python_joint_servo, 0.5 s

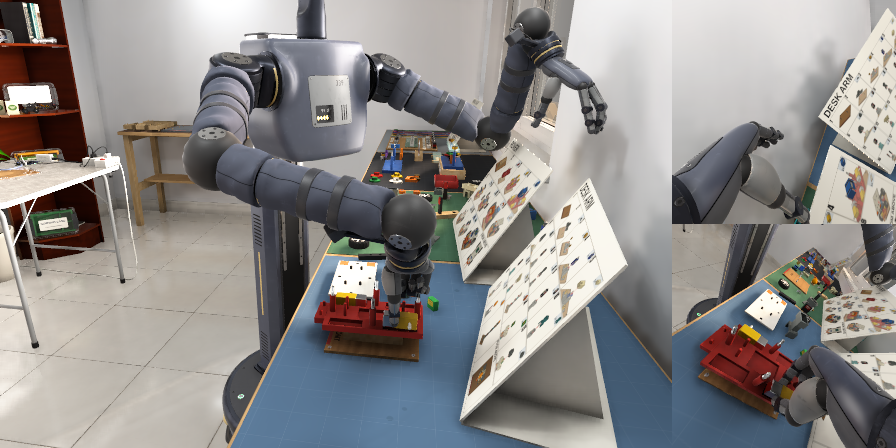R joints 68 37 -79 66 111 -88 -103, 529 -211 826, 0 -2 -100, -61 80 -2, 6, tips 15 31 124, 16 59 125, 7 45 63, -10 42 56, -22 41 51. L joints 56 34 -17 111 41 -115 28, 552 265 1096, 0 0 -100, -100 0 0, 96, tips 15 12 123, 21 -106 124, 4 -106 125, -13 -107 122, -28 -104 102. Torso joints 679. Base. Camera 967 -722 1216, -71 62 -33, 66 75 0
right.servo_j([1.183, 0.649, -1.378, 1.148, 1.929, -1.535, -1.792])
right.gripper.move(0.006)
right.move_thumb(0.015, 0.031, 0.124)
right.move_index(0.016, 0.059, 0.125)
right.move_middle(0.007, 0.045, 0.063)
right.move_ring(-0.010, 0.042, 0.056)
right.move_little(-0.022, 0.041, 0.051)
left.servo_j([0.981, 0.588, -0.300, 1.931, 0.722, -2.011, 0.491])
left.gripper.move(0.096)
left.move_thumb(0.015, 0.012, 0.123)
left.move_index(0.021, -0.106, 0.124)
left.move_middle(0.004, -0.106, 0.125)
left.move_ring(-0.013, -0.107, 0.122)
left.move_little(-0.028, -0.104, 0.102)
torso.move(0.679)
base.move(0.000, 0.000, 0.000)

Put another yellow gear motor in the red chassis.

right.servo_j([1.164, 0.639, -1.375, 1.122, 1.926, -1.526, -1.819])
right.gripper.move(0.000)
right.move_thumb(0.019, 0.062, 0.111)
right.move_index(0.021, 0.030, 0.110)
right.move_ring(-0.011, 0.042, 0.056)
right.move_little(-0.021, 0.041, 0.051)
left.servo_j([0.982, 0.586, -0.303, 1.928, 0.720, -2.010, 0.490])
base.move(0.000, 0.000, -0.001)
